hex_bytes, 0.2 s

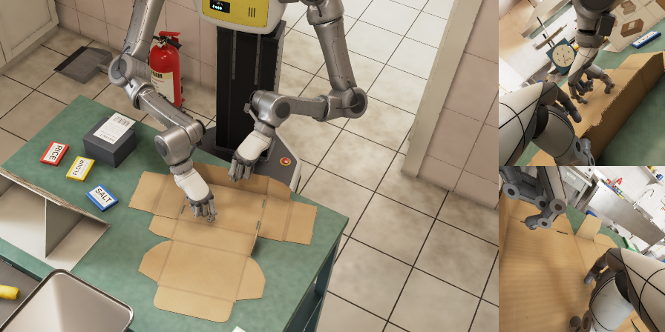R -67 1531 1154, 2 100 -2, 63 -3 -77, 36, tips 14 17 126, 14 92 129, 6 47 80, -11 44 71. L 43 1478 1244, -11 98 -17, 53 21 82, 16, tips 16 -30 121, 17 -78 123, 6 -47 80, -11 -43 71. Base. Camera 2362, 4 75 66, 100 -5 0

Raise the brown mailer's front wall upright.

7FF80080780080080091C7FF7F48058107EC8118008008008008008007B37818237EF7EF7A4EA2800800800800800800800800800800800800800800800
